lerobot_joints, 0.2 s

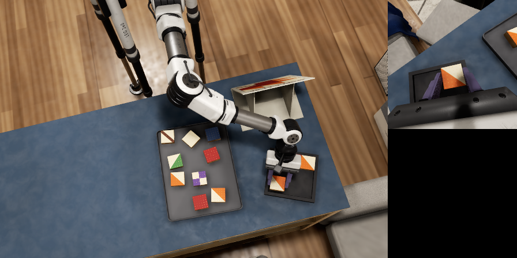R joints 30 99 -118 81 -112 69 106, 907 -33 56, 39 -39 -83, -72 -69 -1, 49. Torso joints 669. Base. Camera 1032 -360 1433, -32 14 -94, 58 81 -7
{"j1.pos": 30.3, "j2.pos": 99.0, "j3.pos": -117.8, "j4.pos": 81.0, "j5.pos": -111.5, "j6.pos": 69.3, "j7.pos": 106.2, "grip.pos": 44, "t1.pos": 669.1, "forward.pos": 0.0, "left.pos": 0.0, "turn_left.pos": 0.0}

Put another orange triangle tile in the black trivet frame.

{"j1.pos": 30.1, "j2.pos": 97.9, "j3.pos": -118.6, "j4.pos": 80.8, "j5.pos": -113.1, "j6.pos": 68.3, "j7.pos": 107.5, "grip.pos": 34, "t1.pos": 669.1, "forward.pos": 0.0, "left.pos": 0.0, "turn_left.pos": 0.0}
